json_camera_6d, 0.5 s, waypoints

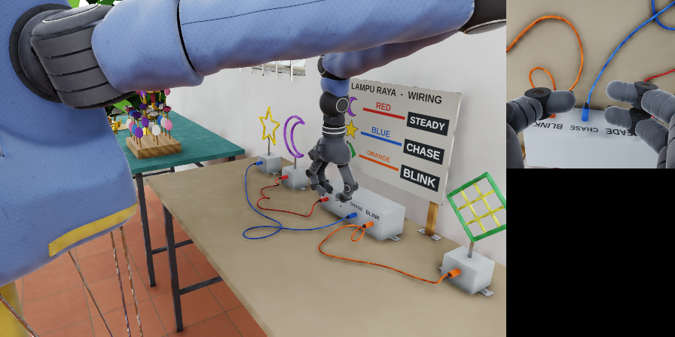R 220 77 1058, 5 93 37, -54 -29 79, 30, tips 0 -27 159, 15 25 160, -15 26 160. Base. Camera 562, -2 -94 -34
{"arm": {"position": [0.220, 0.077, 1.058], "rotation": [-0.840, 0.242, -0.486, -0.540, -0.288, 0.791], "gripper": 0.030, "thumb": [0.000, -0.027, 0.159], "index": [0.015, 0.025, 0.160], "middle": [-0.015, 0.026, 0.160]}, "base": [0.000, 0.000, 0.000]}

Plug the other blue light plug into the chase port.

{"arm": {"position": [0.173, 0.047, 1.020], "rotation": [-0.842, 0.201, -0.501, -0.540, -0.287, 0.791], "gripper": 0.031, "thumb": [0.000, -0.028, 0.159], "index": [0.015, 0.026, 0.160], "middle": [-0.015, 0.026, 0.160]}, "base": [0.000, 0.000, -0.001]}
